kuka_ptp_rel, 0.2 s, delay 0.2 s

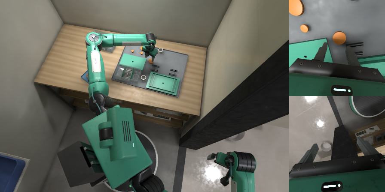R joints 139 67 -115 121 -64 98 -161, 434 -335 1092, 0 0 -100, -53 85 0, 110. L joints 109 71 -120 94 -85 78 43, 557 513 862, 0 0 -100, 37 -93 0, 52. Torso joints 551. Base. Camera 111 -166 2014, 19 34 -92, 85 -52 -1

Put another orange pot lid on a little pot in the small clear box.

R: PTP_REL {A1 -0.04, A2 -0.02, A3 -0.02, A4 -0.06, A5 -0.02, A6 -0.02, A7 -0.05}
L: PTP_REL {A1 -0.17, A2 -0.18, A3 0.00, A4 -0.27, A5 0.06, A6 -0.14, A7 -0.10}
